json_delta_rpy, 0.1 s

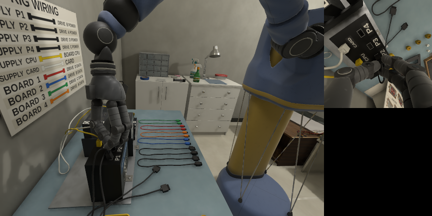R 454 -1006 976, 26 7 -96, 52 83 20, 0, tips 0 -6 174, 15 16 178, -15 12 175. Base. Camera 787 -902 1231, -91 9 -41, 7 100 7

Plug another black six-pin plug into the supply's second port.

{}
